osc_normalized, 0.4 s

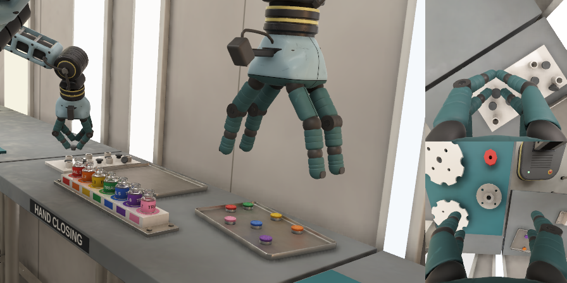R 315 -494 214, 0 0 -100, 0 100 0, 112, tips 19 -66 131, 19 66 131, -19 66 131, -19 -66 131. L 545 344 60, 24 31 -92, 79 -61 0, 0, tips 19 6 130, 19 -7 131, -19 -15 131, -19 15 131. Base. Camera -165 -859 332, 70 69 -18, 71 -70 7

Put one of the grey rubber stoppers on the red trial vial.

[-0.002, 0.001, 0.001, 0.000, 0.000, 0.000, -1.00, 0.000, 0.000, 0.000, 0.000, 0.000, 0.000, 0.000, 0.000, 0.000, 0.000, 0.000, 0.000, -0.227, -0.427, 0.180, 0.000, 0.000, 0.000, 0.99, 0.000, 0.000, 0.000, 0.000, 0.000, 0.000, 0.000, 0.000, 0.000, 0.000, 0.000, 0.000, 0.000, 0.000, 0.000]
